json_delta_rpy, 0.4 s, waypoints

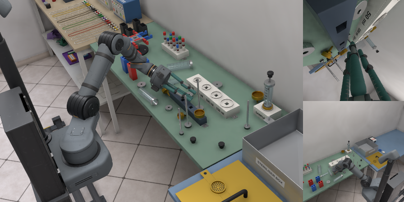R 624 94 72, 48 -75 -45, 84 54 -1, 32. Base. Camera -36 -1043 1069, 30 74 -60, 88 -46 -13

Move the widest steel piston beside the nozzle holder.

{"arm": {"position": {"x": 20.9, "y": -27.5, "z": -24.1}, "rotation": {"roll": 0.2, "pitch": 0.1, "yaw": 0.0}}, "base": {"forward": 0.0, "left": 0.1, "turn_left": 0.0}}
